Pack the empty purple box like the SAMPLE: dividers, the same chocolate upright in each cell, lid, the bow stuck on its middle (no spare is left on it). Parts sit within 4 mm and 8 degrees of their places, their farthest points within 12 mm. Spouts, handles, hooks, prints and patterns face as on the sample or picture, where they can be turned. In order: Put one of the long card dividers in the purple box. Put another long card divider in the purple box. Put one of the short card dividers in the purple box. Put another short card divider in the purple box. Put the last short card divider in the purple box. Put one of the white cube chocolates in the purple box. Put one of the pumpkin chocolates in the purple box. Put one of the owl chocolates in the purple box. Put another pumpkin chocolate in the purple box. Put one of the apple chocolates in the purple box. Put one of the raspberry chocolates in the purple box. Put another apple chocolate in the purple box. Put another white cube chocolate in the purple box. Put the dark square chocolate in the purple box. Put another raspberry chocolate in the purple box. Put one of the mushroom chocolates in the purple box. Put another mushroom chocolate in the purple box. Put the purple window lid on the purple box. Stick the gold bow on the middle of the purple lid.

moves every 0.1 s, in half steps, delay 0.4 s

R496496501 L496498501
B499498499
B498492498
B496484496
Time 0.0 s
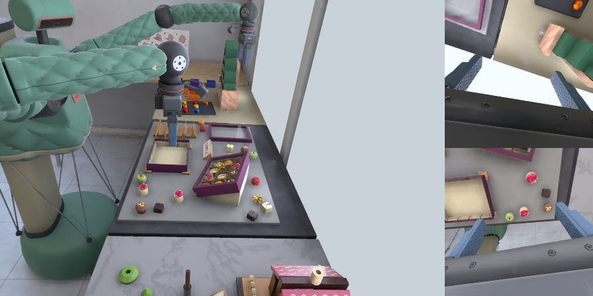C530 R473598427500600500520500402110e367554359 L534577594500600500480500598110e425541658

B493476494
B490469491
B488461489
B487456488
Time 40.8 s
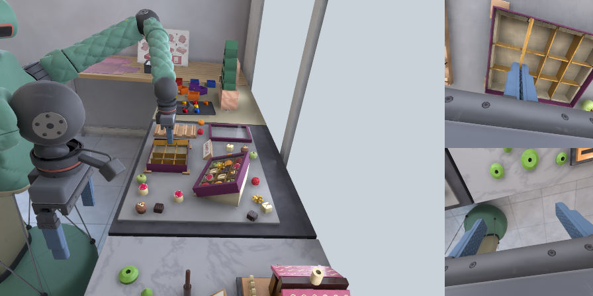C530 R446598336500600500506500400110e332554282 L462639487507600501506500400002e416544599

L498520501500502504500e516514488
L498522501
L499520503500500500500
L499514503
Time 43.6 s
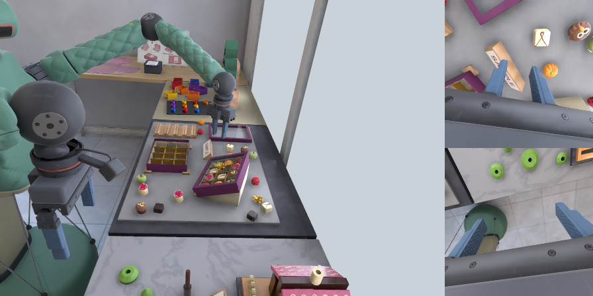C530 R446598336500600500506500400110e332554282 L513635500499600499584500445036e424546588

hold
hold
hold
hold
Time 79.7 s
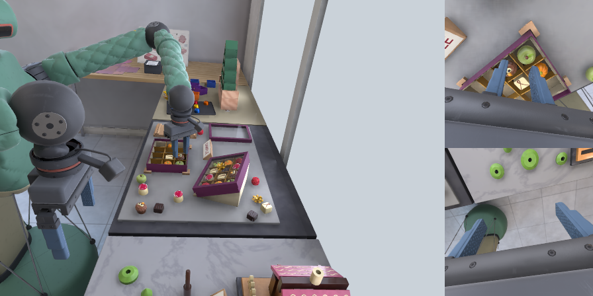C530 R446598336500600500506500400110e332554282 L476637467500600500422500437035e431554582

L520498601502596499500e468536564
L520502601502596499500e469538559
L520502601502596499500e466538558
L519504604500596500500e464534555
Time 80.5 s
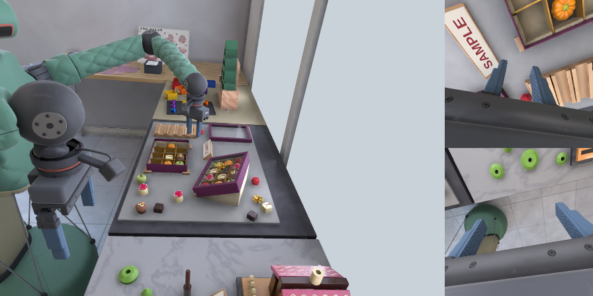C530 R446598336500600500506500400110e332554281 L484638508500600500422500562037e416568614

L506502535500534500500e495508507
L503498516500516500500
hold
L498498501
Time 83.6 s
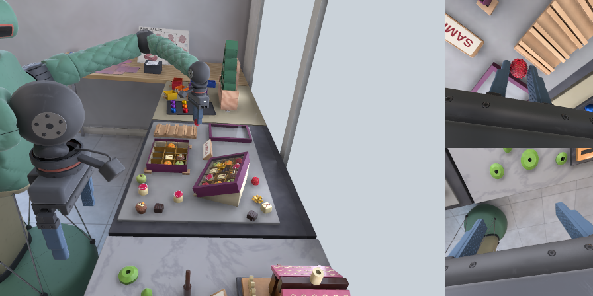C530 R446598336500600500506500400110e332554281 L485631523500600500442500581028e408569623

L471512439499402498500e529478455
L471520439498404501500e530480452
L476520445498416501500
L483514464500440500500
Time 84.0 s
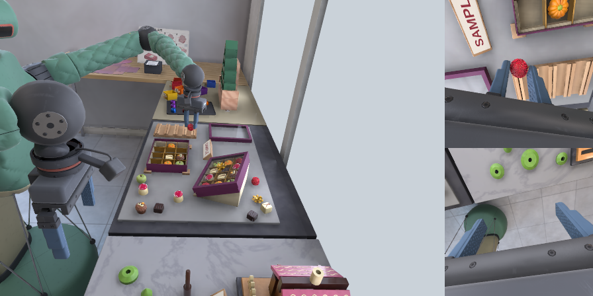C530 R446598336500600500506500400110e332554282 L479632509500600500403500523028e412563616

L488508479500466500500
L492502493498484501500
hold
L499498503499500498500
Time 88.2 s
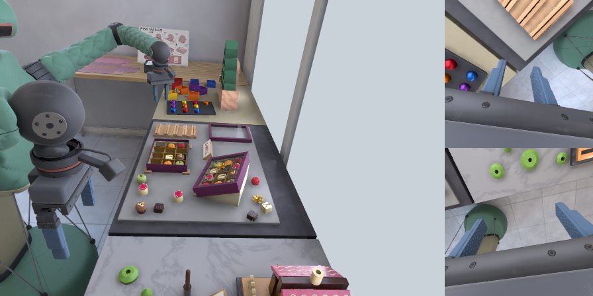C530 R446598336500600500506500400110e333554281 L441621553500600500417500444040e363568652

R496500500500502500500
R495504498502502499500
R492506497502504499500
R492506497504504500500
R492508497504504500500
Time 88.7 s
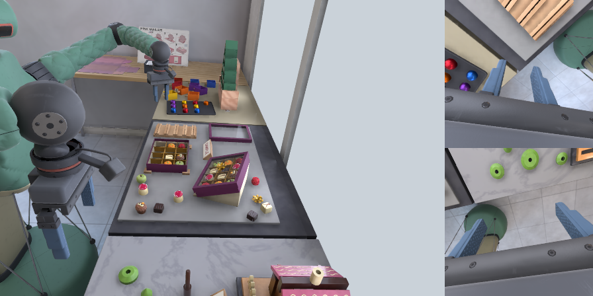C530 R446598336500600500506500400110e333554281 L441621553500600500417500444040e363568652

R492512497504506500500
R490514498504506500500
R490516498504506500500
R490518498504506500500
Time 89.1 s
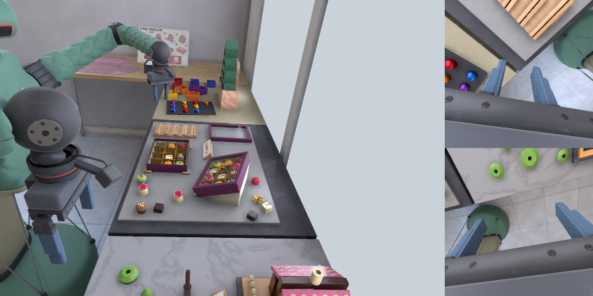C530 R446600335500600502504503400110e332557280 L441621553500600500417500444040e363568652

R489520501505508502500e505534491
R490522503507508501500e506542490
R492524506507508501500e508544489
R493526508507508501500e511544490
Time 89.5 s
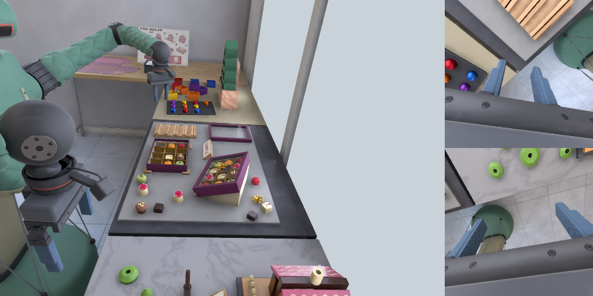C530 R444604334500600506499506400110e330563278 L441621553500600500417500444040e363568652

R494528512507506501500e513550489
R496530515509506500500e515558490
R496530520510506502500e520564491
R498530523508506503500e527570492
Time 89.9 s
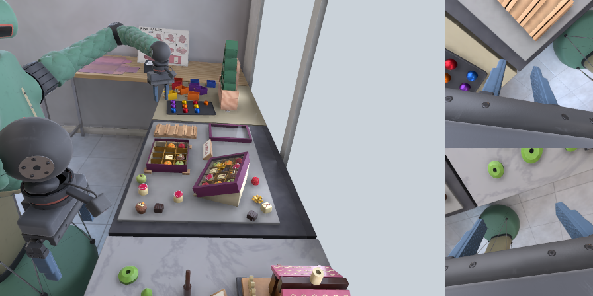C530 R443609335499599511493511401110e330571276 L441620553500600500417500444040e363568652

R500530529508506503500e534578493
R503530534508506503500e538576495
R504528540508504503500e540574496
R505528544508502503500e547578500
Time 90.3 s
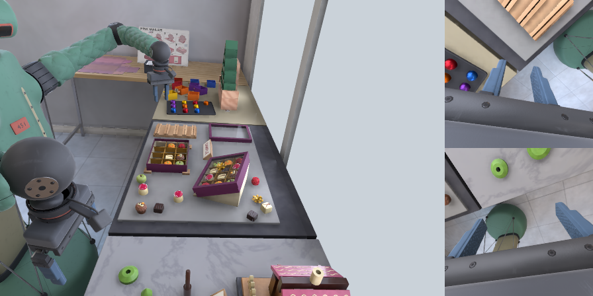C530 R443616338499598517489517402110e330579275 L441621553500600500417500444040e363568652

R507524548507502501500e550578503
R510524553508502503500e554576505 Le507500497
R511520559e562574508
R513518569506500504500e570568511
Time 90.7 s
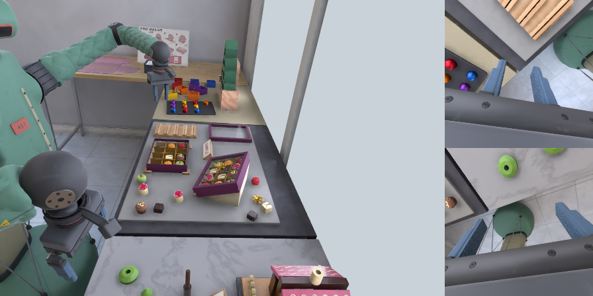C530 R444623345498597523485522404110e335591274 L441621553500600500417500444040e363568652

R512518576506498504500e574560516
R511512570505498502500e569550518
R510508573503498501500e572544521
R510504573501498502500e576538524
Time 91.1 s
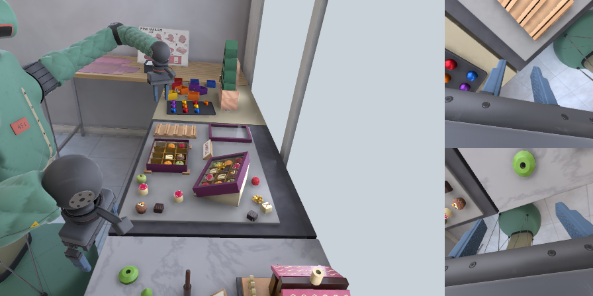C530 R447628355496596527483526405110e343602274 L441621553500600500417500444040e363568652

R509502575501496502500e576530526
R508500576501496502500e578524529
R506498577498496501500e576518528
R503494576498494501500e577512532
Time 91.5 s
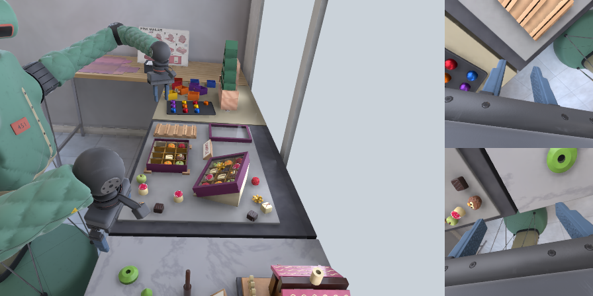C530 R450631370494595530484529405110e357612277 L441621553500600500417500444040e363568652

R503492576497494499500e575508533
R500490575496494500500e576502534
R500490573496496500500e576496539
R497488572495496498500e574492540
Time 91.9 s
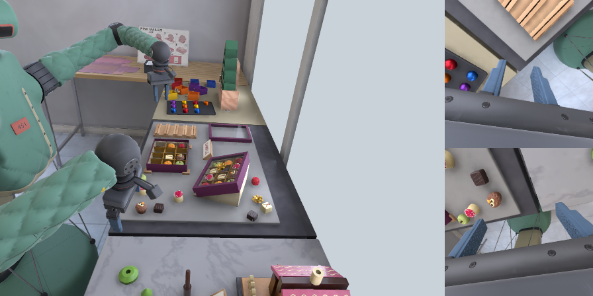C530 R452631386492595529487528405110e371616282 L441621553500600500417500444040e363568652

R496488566495496498500e566486537
R494488563492494497500e564480536
R494486561492494497500e562476537
R492486557492496497500e561478540
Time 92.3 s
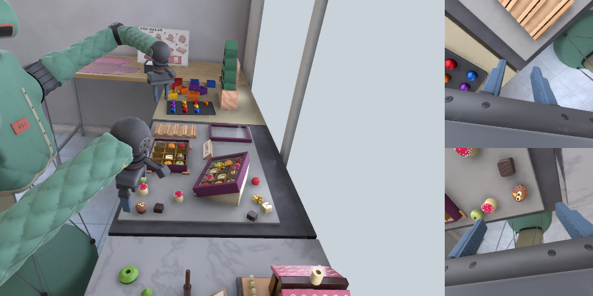C530 R452630401491596526490525404110e386616289 L441621553500600500417500444040e363568652

R490486553492496497500e555474536
R490486549491496495500e554476539
R490486545491496495500e549472537 Le509498496
R489490541492498497500e543472535
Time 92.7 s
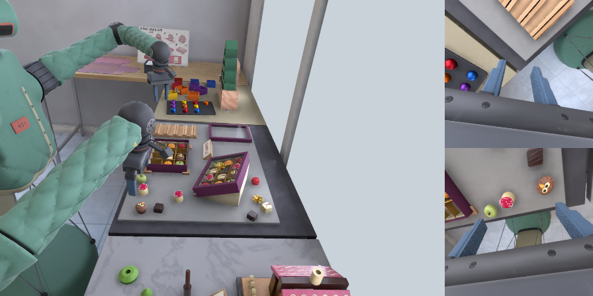C530 R451628414492598520494519402110e398611296 L441621553500600500417500444040e362567652

R489488538492498497500e541466534
R490492534491498495500e537474531
R490490531491498495500e533472531 Le509494496
R491492527494498496500e527476525
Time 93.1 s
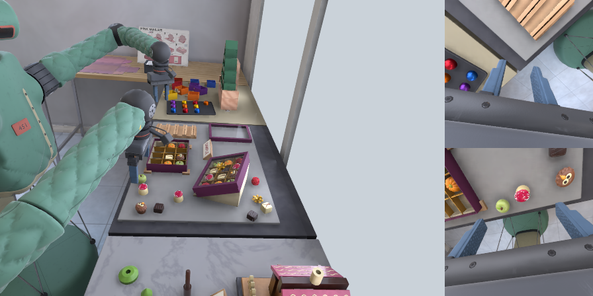C530 R450626424494599513497513401110e408606303 L441621553500600500417500444040e362568652

R491494522494498496500e525478524 Le509506496
R492492520494500496500e522476523
R493492517494500496500e520478524
R493492514e516482519
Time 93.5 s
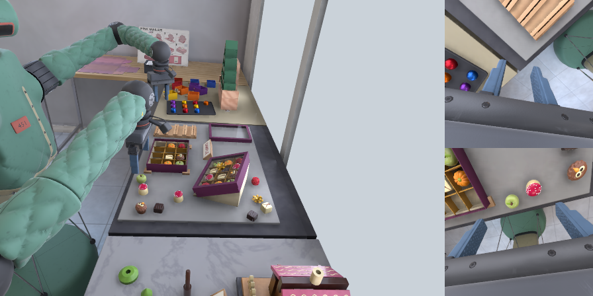C530 R448624432496600507499507400110e416598309 L441621553500600500417500444040e362567652

R494494510496498497500
R495494507496498497500
R495498504
R497498504
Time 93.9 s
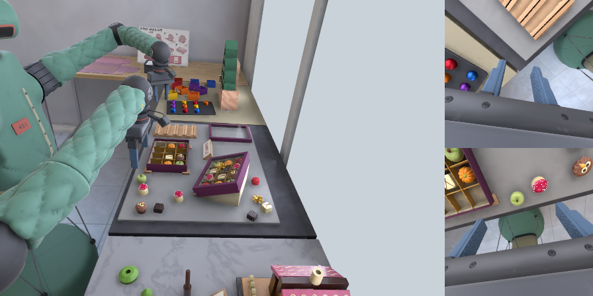C530 R447623436499600502499502400110e420592314 L441621553500600500417500444040e362568652

Re503494505
hold
hold
hold
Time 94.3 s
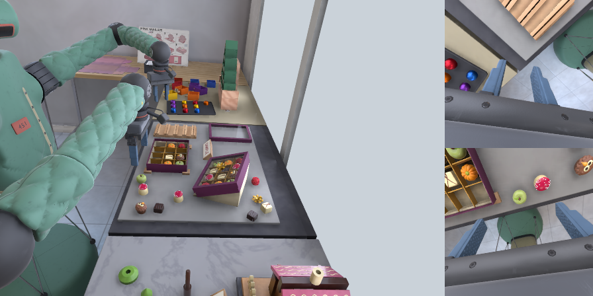C530 R446623437500600500500500400110e422590316 L441621553500600500417500444040e362567652

hold
hold
hold
R496496495
R496494495
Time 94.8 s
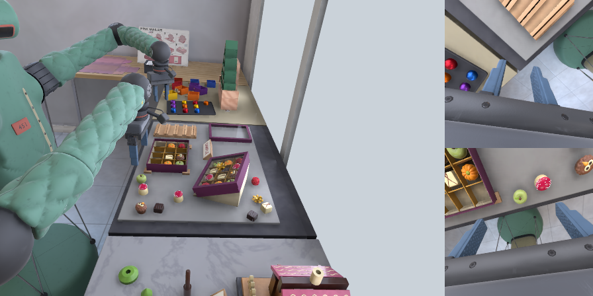C530 R446623438500600500500500400110e421589316 L441621553500600500417500444040e362568652

hold
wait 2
R498520496497500499460
R498544496497500499460
R496566497500500500460
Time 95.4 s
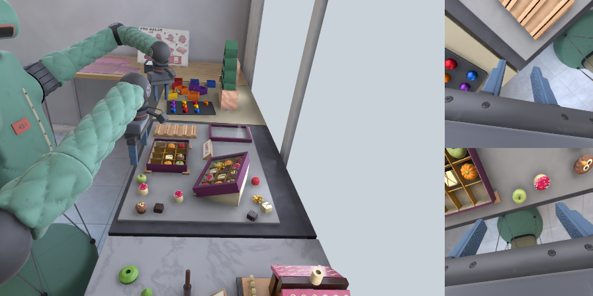C530 R446622437500600501500501400110e421589316 L441621553500600500417500444040e362568652

R497574499500502500460
R496562497500502500472
R499540498
R499516498
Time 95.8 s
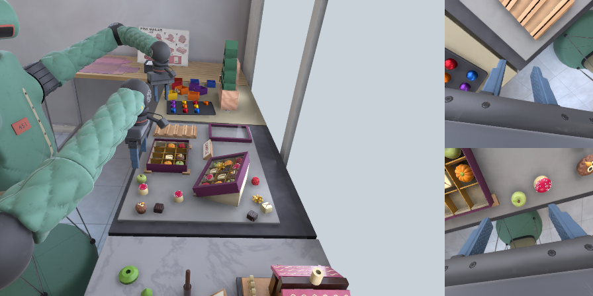C530 R446629437500600499500499400078e421591316 L441621553500600500417500444040e362568652

hold
hold
hold
hold
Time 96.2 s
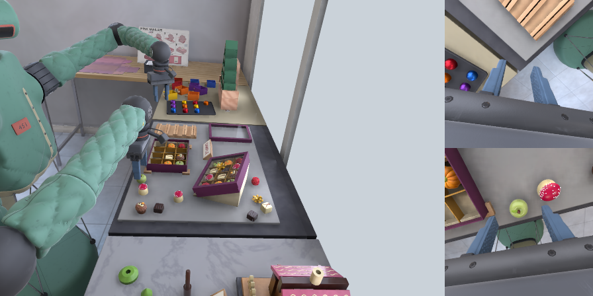C530 R446640437500600499500499400070e421597315 L441621553500600500417500444040e362568652

hold
R498510496501498497500
R498522496
R498530496
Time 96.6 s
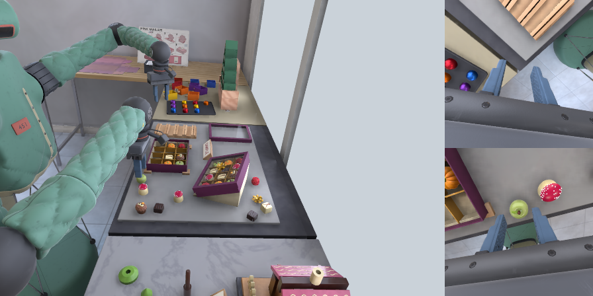C530 R446640437500600499499499400042e421598315 L441621553500600500417500444040e362568652

R499528498
R497520499
R497508499500498500490
hold
R497496499500500500500
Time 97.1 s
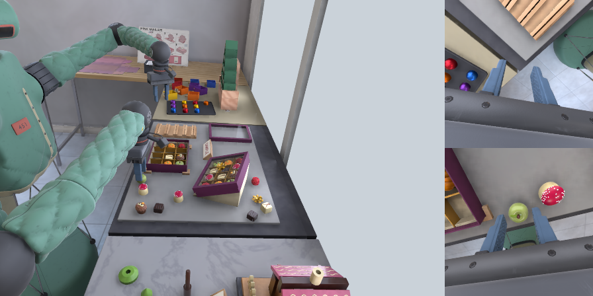C530 R446644437501600500500500400042e421600314 L441621553500600500417500444040e362568652

hold
hold
hold
R499498498
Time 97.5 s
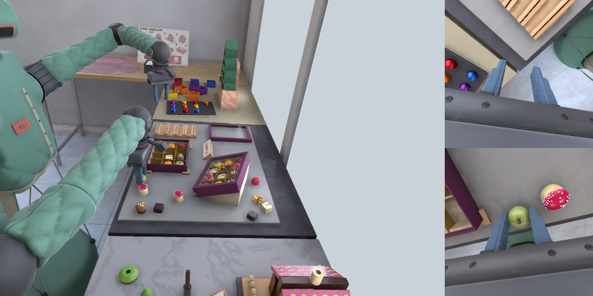C530 R446647437501600500501500400032e420602314 L441621553500600500417500444040e362568652

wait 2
R498482505500488500500
R499462516500470500500e517482516
R502436532500444500500e532470534 Le509496496
R503420547500422500500e542464551
R503430558500404500500
